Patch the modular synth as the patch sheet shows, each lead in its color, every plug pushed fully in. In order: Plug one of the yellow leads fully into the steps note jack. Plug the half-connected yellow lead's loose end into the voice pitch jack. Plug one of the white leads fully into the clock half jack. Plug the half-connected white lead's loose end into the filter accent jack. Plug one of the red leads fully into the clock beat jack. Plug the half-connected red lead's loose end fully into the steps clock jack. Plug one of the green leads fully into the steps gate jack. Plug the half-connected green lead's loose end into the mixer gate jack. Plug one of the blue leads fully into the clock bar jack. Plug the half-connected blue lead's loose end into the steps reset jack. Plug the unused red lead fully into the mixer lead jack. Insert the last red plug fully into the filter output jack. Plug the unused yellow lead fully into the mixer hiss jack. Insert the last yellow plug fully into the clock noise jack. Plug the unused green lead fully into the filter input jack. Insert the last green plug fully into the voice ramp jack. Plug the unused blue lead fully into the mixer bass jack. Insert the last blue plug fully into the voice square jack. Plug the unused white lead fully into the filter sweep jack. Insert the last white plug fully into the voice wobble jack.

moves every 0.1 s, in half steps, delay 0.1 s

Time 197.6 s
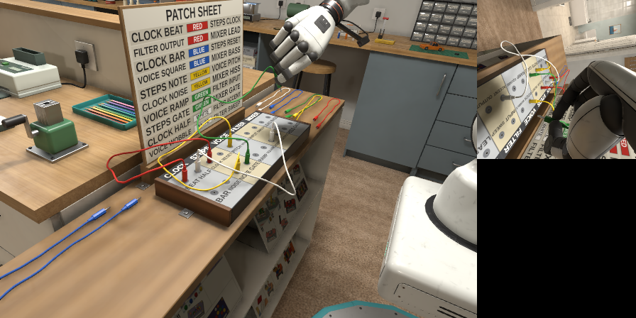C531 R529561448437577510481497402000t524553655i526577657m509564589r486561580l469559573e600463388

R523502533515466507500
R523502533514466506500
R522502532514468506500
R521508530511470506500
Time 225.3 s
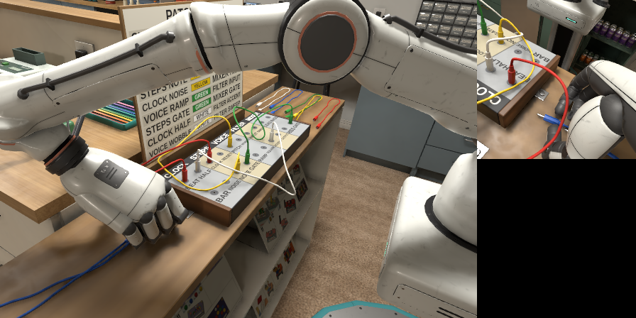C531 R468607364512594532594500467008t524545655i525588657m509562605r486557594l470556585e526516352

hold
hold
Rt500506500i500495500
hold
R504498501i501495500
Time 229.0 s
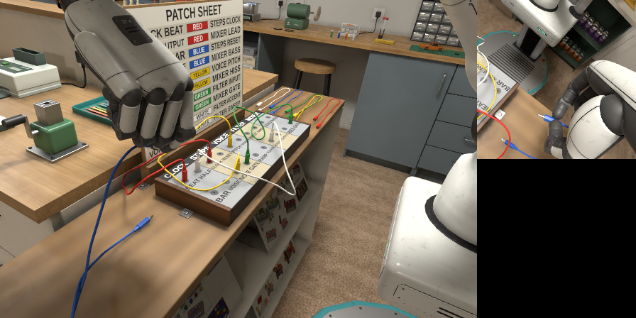C531 R472558352486599503589514457000t525553655i526577657m509564589r486561580l469560572e550479355

R535484528469520511500
R535502536472524508500
R536516540473524507500
R537522542474526508500
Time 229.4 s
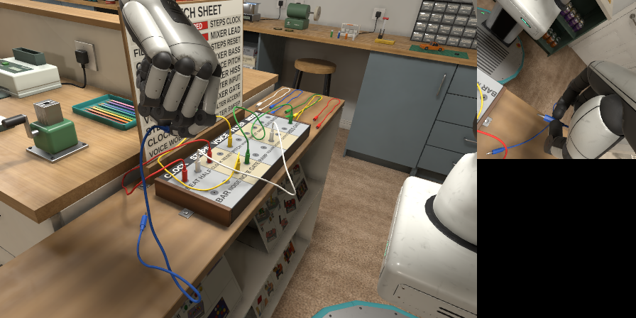C531 R478556357476596484580510441000t525553655i526577657m509564589r486561580l469560572e562470362

R535522539477526511500
R528514532478526515500
R519510526481526518500
R512504524485524520500
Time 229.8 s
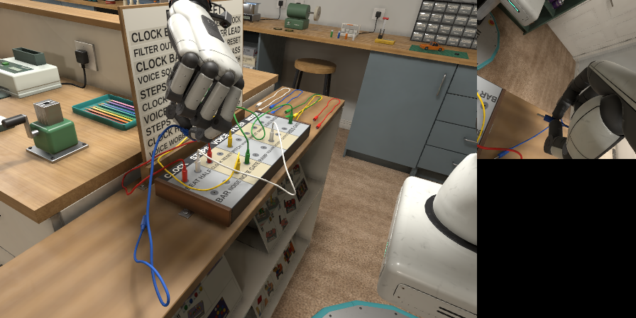C531 R484560364463589474565505424000t525553655i526577657m509564589r486561580l469560572e572465367

R508502523487524521500
R507500521490526524500
R508500520492526524500
R515502516497526525500
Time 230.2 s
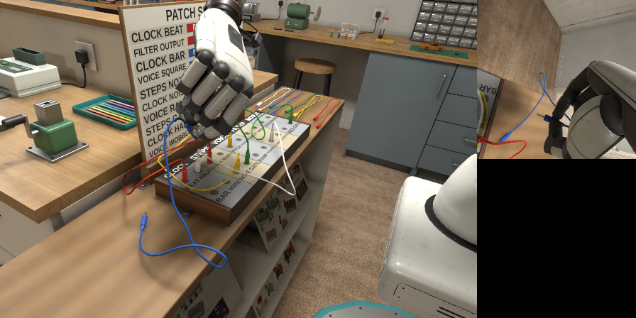C531 R484561369443579475548507413000t525553655i526577657m509564589r486561580l469560572e582461368

R521504513498526524500
R522508509500524520500
R520518506500520514500
R514534503499512504500
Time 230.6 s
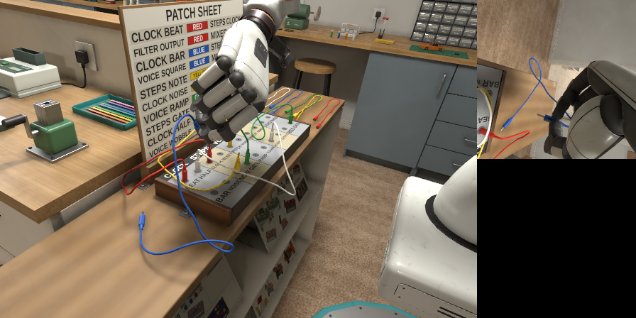C531 R487563373427567488527512404000t525553655i526577657m509564589r486561580l469559572e595457363

R506544503497504494500t500508496i501492495
R499550501493500490500t500507497i501493496r500501499
R499550501492500489500t500506497i501494497
R501550501495500489500t500504498i501496498
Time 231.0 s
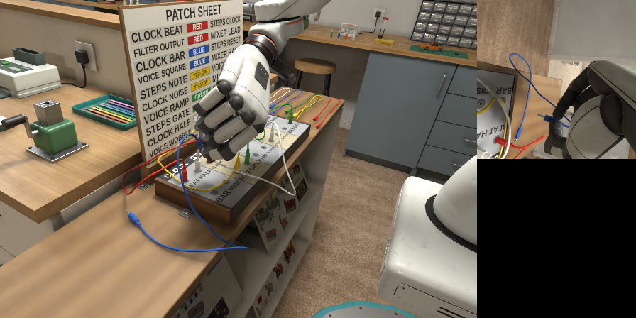C531 R487574373430570486526506404000t524553655i526577657m509564589r486561579l469560572e588459368

R501548501496500490500t500505497i501495497
R500544500495500491500t501504498i501496498
R500540500495500491500
R501524501m500500501r500500501
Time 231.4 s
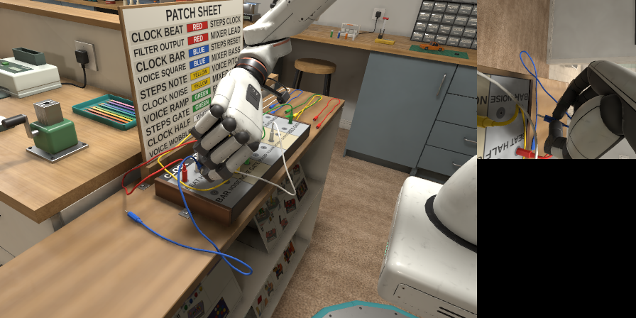C531 R487583373435574483526501404000t524553655i526577657m509564589r486561579l469559572e582462372

hold
R503496500t500505497i500495497
Rm500500499r499500499
Ri501495497
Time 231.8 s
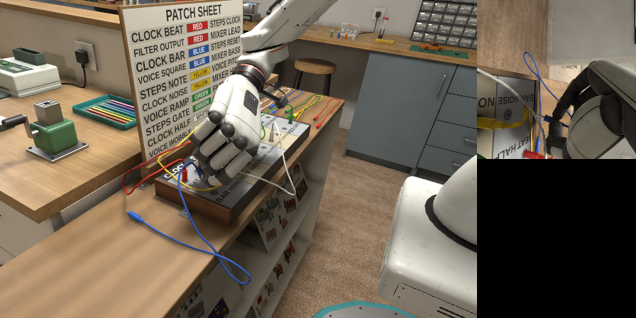C531 R487585373436575483526500403000t524553654i526577657m509564590r486561580l469559572e580463374

Rt500506498
R506500497499500504500t500505498i501496498
R514504495497500508500m500500501
R517508492497500508500r500500501
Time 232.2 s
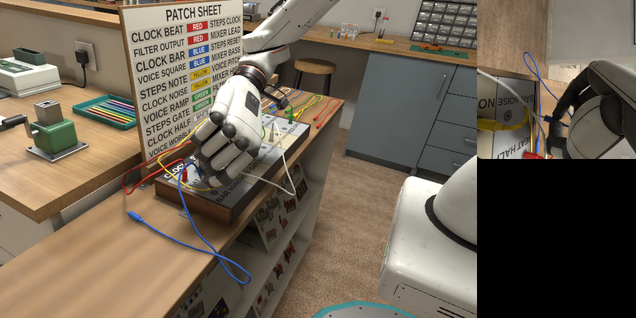C531 R488586372435574482526500404000t524553655i526578657m509564589r485561580l469559572e580463374

R514512492498500507500l501500501
R509516497499500504500
R504516501
R503512500
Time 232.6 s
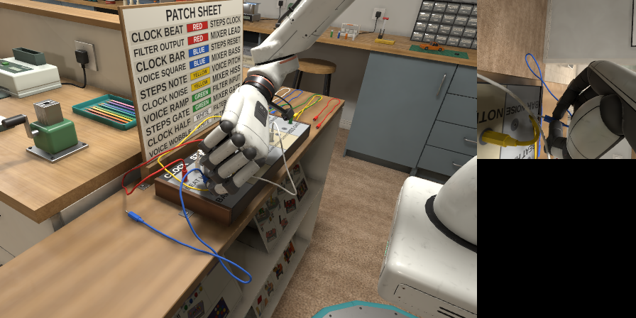C531 R490589371432570481526500404000t524553655i526578657m509564590r485561581l469559573e580463375

hold
Rt501505498
Rt502506498i501494497r500500499
Rt502507497i501493496m500500499l500500499
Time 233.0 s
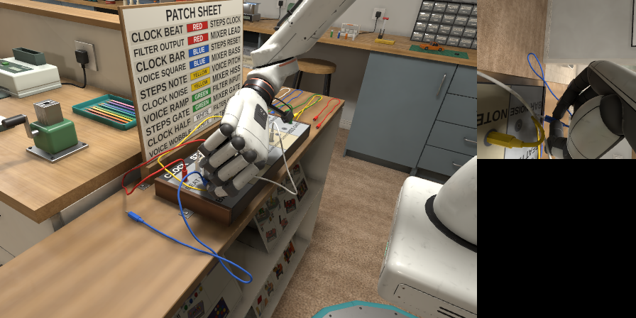C531 R490590371432570481526500404000t523553654i526578657m509564590r485561581l469559573e579464375

Ri501492496
R501502504t502509496i502491495
R498504510
R497504517
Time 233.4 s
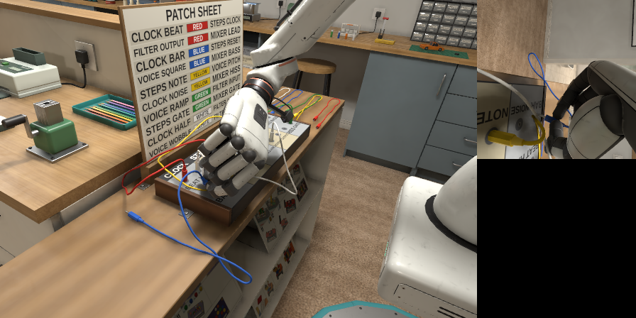C531 R490590372432570481526500404000t524554654i527578657m509564589r486561580l468559572e578464376

R497502523
R495500524t501509496r500501499
R495500524
R495496524
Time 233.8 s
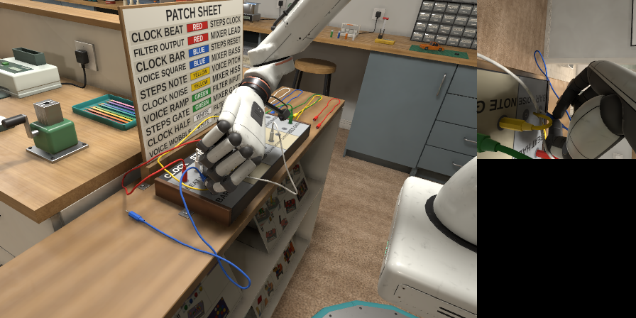C531 R489590376432571481526499404000t525554655i527579657m509564589r486561580l468559572e577465378

R497490520
R497484506
R499478487t501507496i501491496
R502480473t501508496
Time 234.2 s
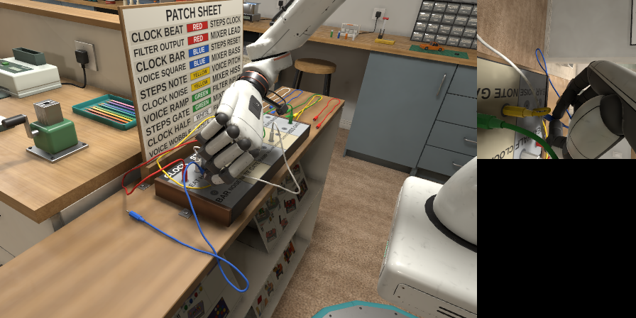C531 R488587378432570481526499403000t525554655i527578657m509564589r486562579l468559572e578465378

R502486468
R500492475t501505497i501494497
R502498487t500505498i500495498
Rm500500501
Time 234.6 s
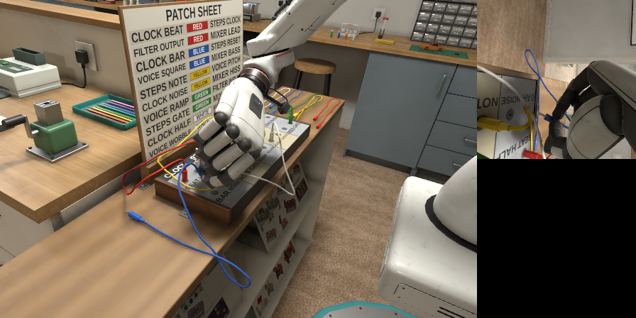C531 R488586373432571482526500403000t524553655i526577657m509564589r486562579l468559572e580463374

Rr500499501l501500501
hold
hold
hold
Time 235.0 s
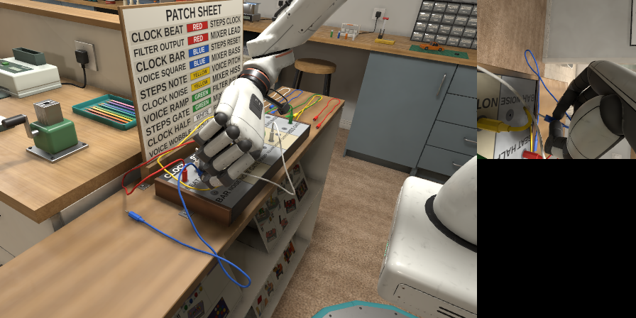C531 R488586373432571481526500404000t524553655i526577657m509564590r486561580l469559573e580463375

hold
hold
R499510499
R499520499
R499522499
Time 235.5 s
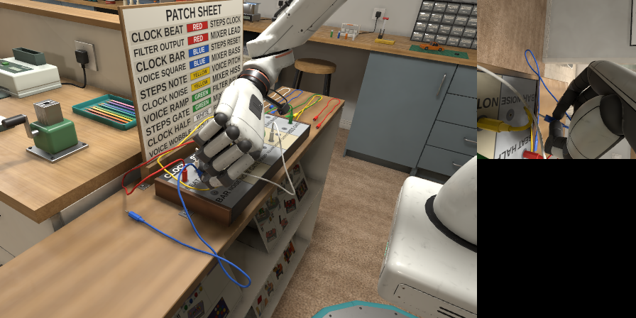C531 R487587373432571481526500404000t524553655i526578657m509564590r486561580l469559573e578464376

R501516499
hold
hold
Rt502506497i501494496
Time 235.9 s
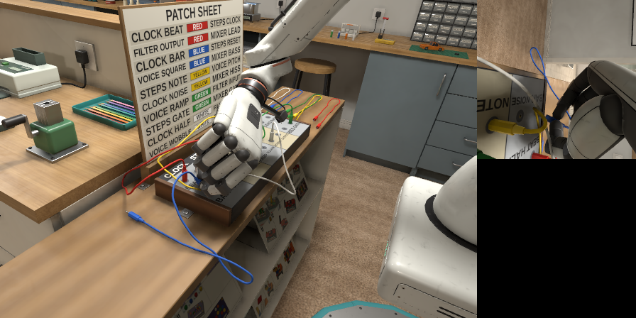C531 R487590372432570481526500404000t523553655i526578658m509564590r486561580l469559573e577465376

Rt502507497i502493496r500501499
Ri502492496m500500499
Rt502509496i502491495l501500499
R504498501t502508496
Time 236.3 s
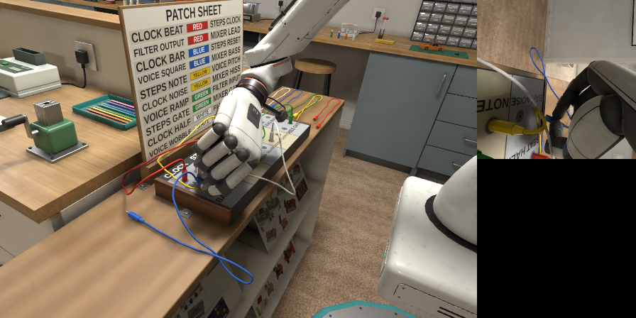C531 R487590372432571481526500404000t524553655i527577657m509564589r486561580l469559573e577465376

R507496502t501506497i500494497r499500499l500500499
R508496503
R508498503t501505498i501495498
R507500502m500500501l501500501
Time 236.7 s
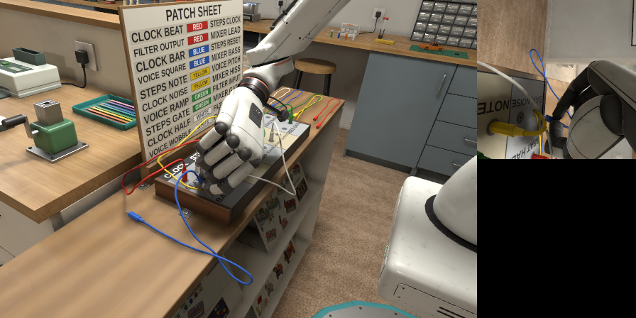C531 R488590373432571481526500404000t524553655i526577657m510564589r485561579l468559572e578465376

R507502502i501495497r500500501
R507502502
R507504502i501494497
R508500500i501495497
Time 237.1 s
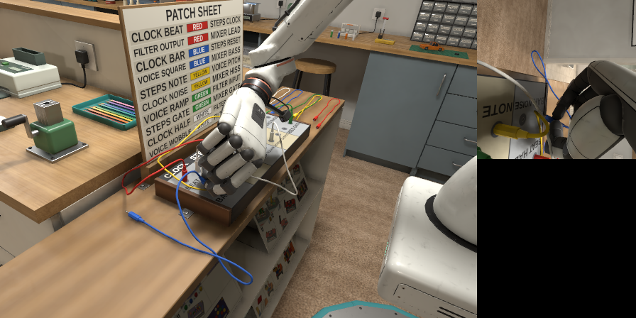C531 R490590373432570481526500404000t524553655i526577657m510564590r485561580l469559573e578465377

R513498502
R514498503
R514500503t501506497i501494497
R515502505i501493497r500500499
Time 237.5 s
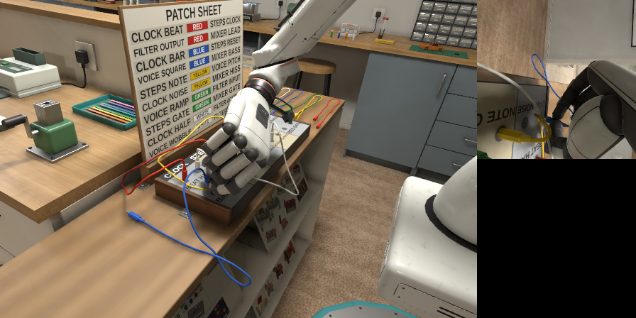C531 R492590374431570481526500404000t523553655i526578657m510564590r485561580l469559573e579464376

R515502505t502508497i501492496
Rt502508496m500500499
Rt502509496i502490495
Rt502510495i502489494
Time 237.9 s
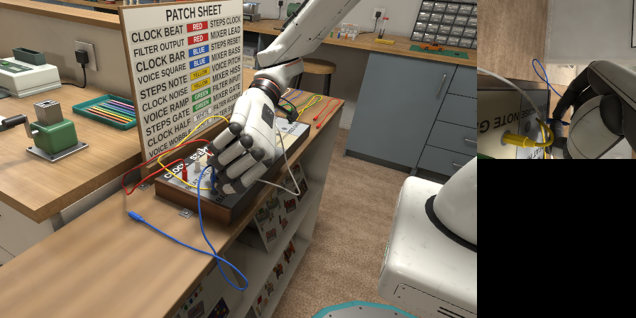C531 R494590374431570481526500404000t523553655i526578658m510564590r486561580l469559573e580464377

hold
hold
hold
R503502503t503512494i503488493
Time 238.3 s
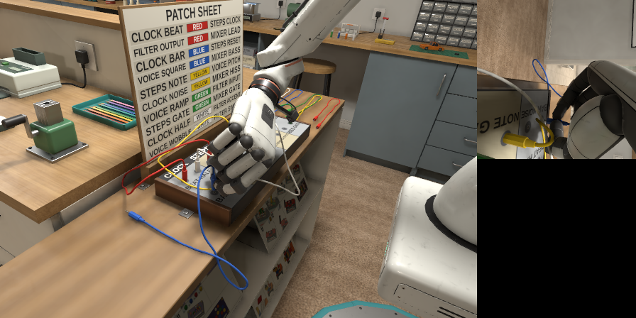C531 R494590374432570481526500404000t523554655i526578658m510564589r486561580l469559573e580464377

R503504506t504518491i504482489m500500501
R501508504t504519490i504481488
R501512501
R501514501
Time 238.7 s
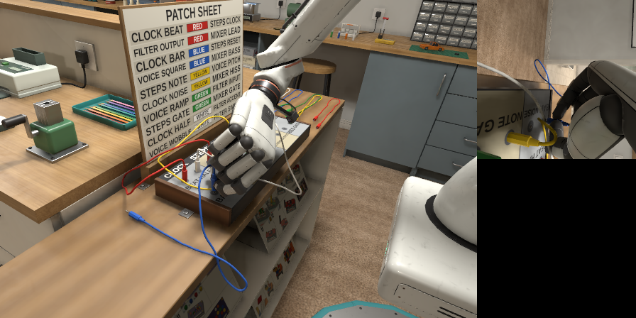C531 R494592375432570481526499404000t523554655i526578658m510564590r486561580l469559573e579464377

R501514501
R501516501
R501516501
R501514501
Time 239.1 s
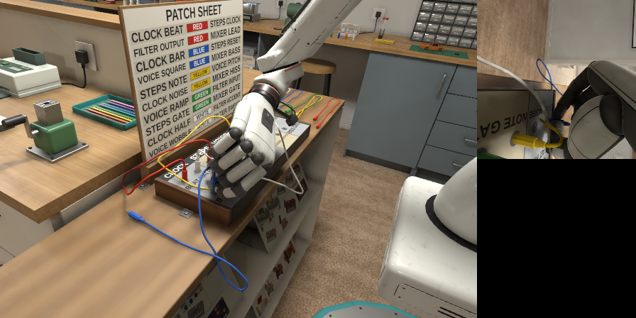C531 R494594375432570481526500404000t522554655i526578658m510564590r486561580l469559573e578465378

hold
hold
hold
hold
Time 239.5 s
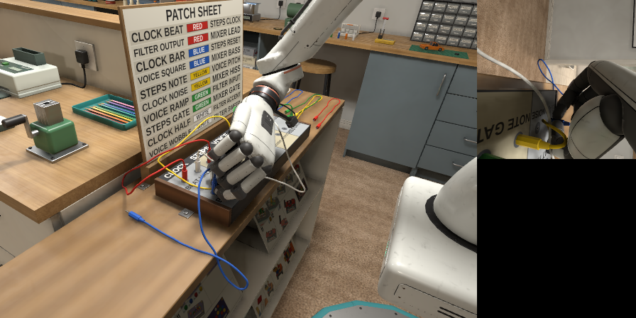C531 R494594375432570481526500404000t522554655i526578658m510564590r486561580l469559573e578465379

hold
R501502501t505518491i504481488
R501498501t504511494i503488492m500500503r500499502l501499502
Rt502500498i500501496m499499506r500498506l501498505
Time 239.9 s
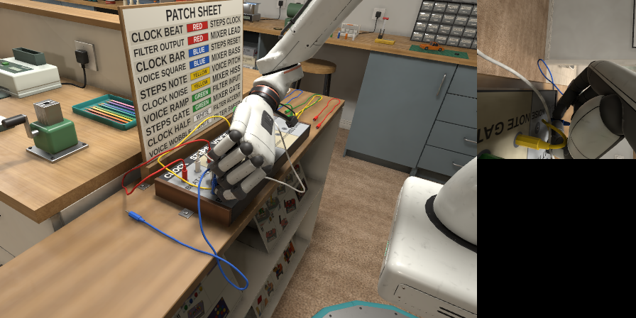C531 R494594375432571481526499404000t522554655i526578658m510564590r486561580l469559573e578465378

Rt502492500i499509498m499496512r500498508l501498507
R501498501t501491501i498510499m499498511l500498505
Rt501490501m500500508
Ri499503501m500500503r500500503l500500502
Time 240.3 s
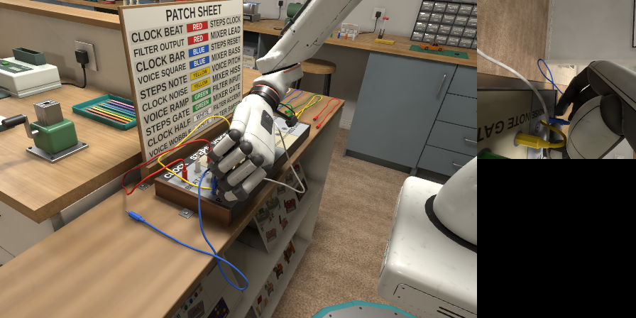C531 R494594375432571481526500404008t524546655i525588657m509561603r486559588l469556580e578465378

Rt501496500m500501503l501500502
Ri500499500r500500503l501500502
Rt501500500r500500503l501500502
R501500499r500499502l500500502
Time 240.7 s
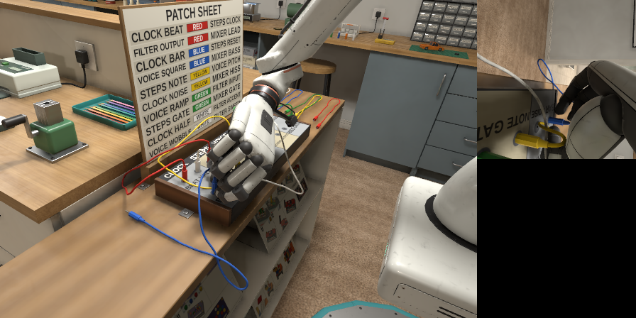C531 R494594375432571481526500404012t525542655i525589657m509562605r486559591l469556582e578465378

Rt500502500r500499502l500500502
Rl501499502
Rt500502501r500499501
hold
Rt500502500
R507492502t500499500i500500499
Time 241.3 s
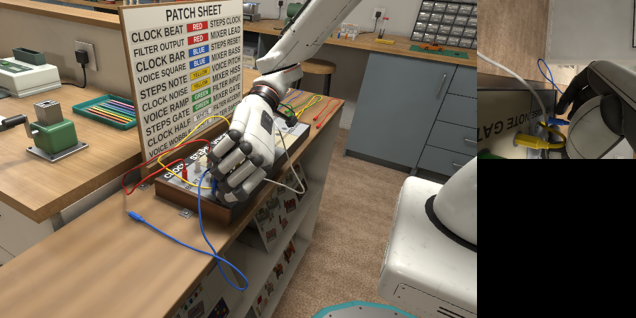C531 R494594375432571481526500404009t525545655i525589657m509562605r486557594l470555585e578465378

R517478503501504501500t500499500
R524458505504506504500
R525442503507506510500
R520436500508510509500t500499499
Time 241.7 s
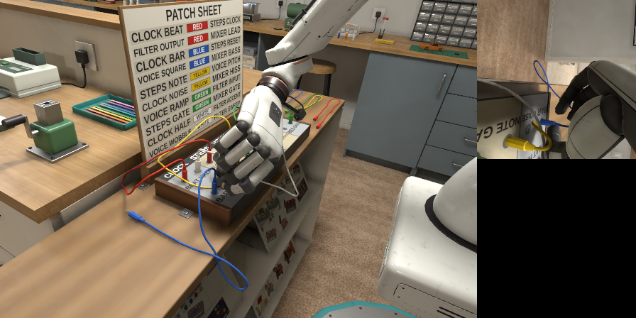C531 R497587376429569485523502403010t524545655i525589656m509562606r486557594l470555585e583462375

R513438496507520504500
R503452492503528497500
R493474490499532490500t500501500
R487488490495532489500t500501500
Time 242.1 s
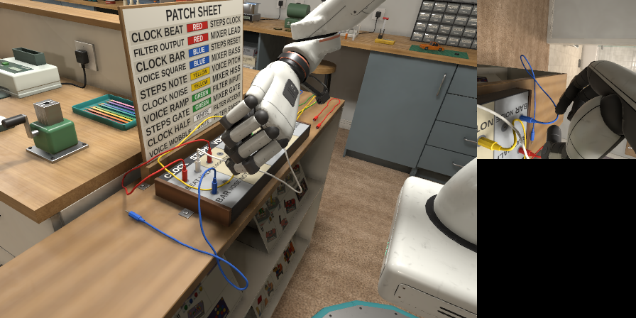C531 R498576376429570502503507400010t524544654i525589656m509562606r486557594l470555585e601456361

R487492490493534490500
R487492490493534490500
R487492490492534491500
R487490490490534493500
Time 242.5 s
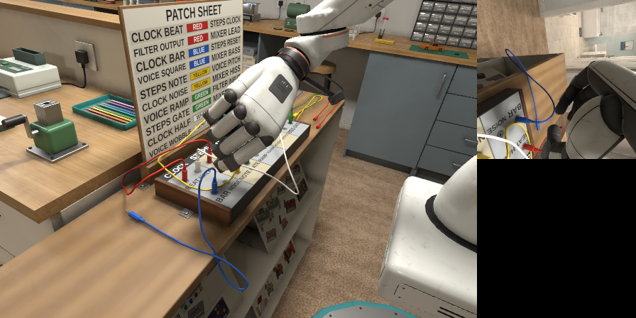C531 R495575374438576516477502403010t524545654i525589656m509562606r486557594l470555585e607455356

R487490490487534493500
R487492493487532493500
R487492493489532494500
R487492493487534496500
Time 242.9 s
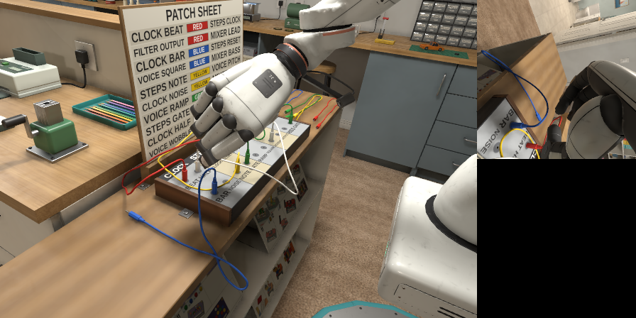C531 R493574373448582525453497412010t524545654i525589656m509562606r486557594l470555585e611455353

R487492493487534496500
R487492493487532496500
R487494493486532497500
R486494494486532497500
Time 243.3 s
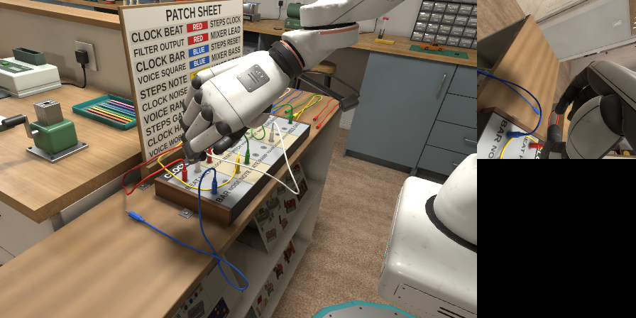C531 R491573371458586528433492426010t524545654i525589656m509562606r486557594l470555585e614455352

R487496496486534497500
R487498496486532497500
R489500494484532498500
R487502496483532497500
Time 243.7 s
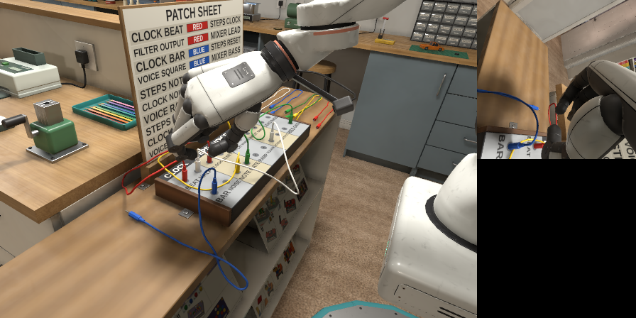C531 R488573370468591528416487447010t524545654i525589656m509562606r486557594l470555585e614456352

R487502496485532495500
R487502496486534497500
R487502496487534498500
R489502497486532500500
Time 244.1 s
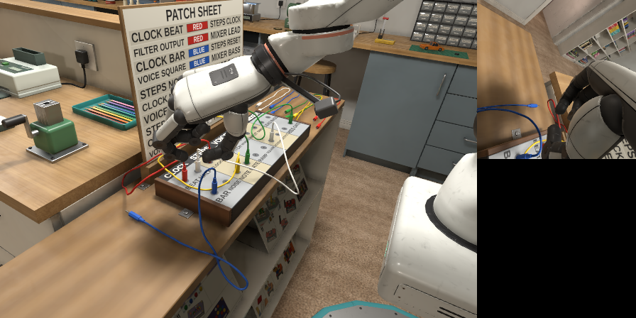C531 R486575369478595524405485472010t524545654i525589656m509562606r486557594l470555585e612455353

R489502497486532500500
R489502497487534498500
R489502497487534498500
R490500496486532500500
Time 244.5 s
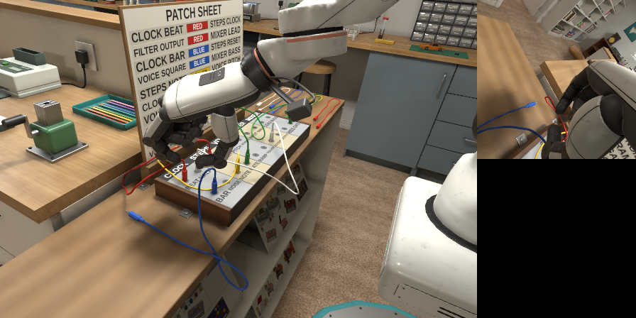C531 R483576368486597517401485503010t524545654i525589656m509562606r486557594l470555585e608455354

R490502496487534501500
R489502497489534500500
R489504497489534500500
R490506498490534501500
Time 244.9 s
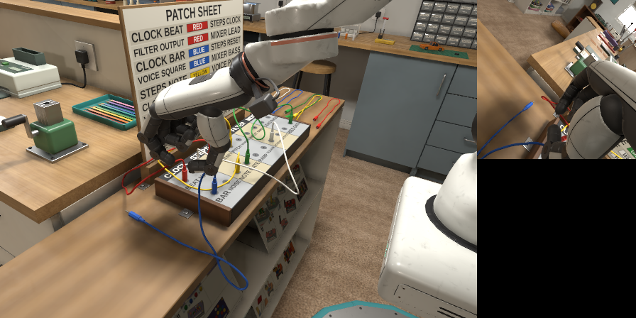C531 R481577366490599510406487530010t524545654i525589656m509562606r486557594l470555585e603456354

R492506497489534503500
R492506497489534503500
R492504497491534503500
R492506497491534503500
